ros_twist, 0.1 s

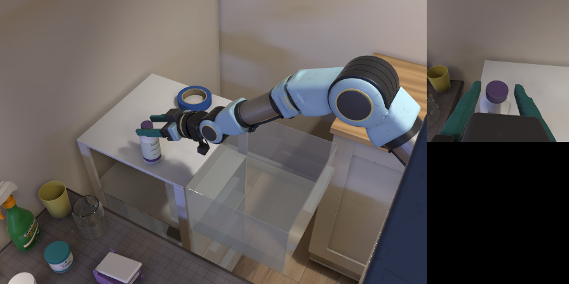R 1003 -154 1011, 91 -1 -41, -1 -100 0, 50. Camera 387 495 1796, 38 -60 -70, -86 -51 -3

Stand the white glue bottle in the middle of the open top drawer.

twist: {linear: {x: 0.004, y: 0.002, z: -0.002}, angular: {x: 0.04, y: 0.12, z: 0.00}}
gripper: {position: 0.050}
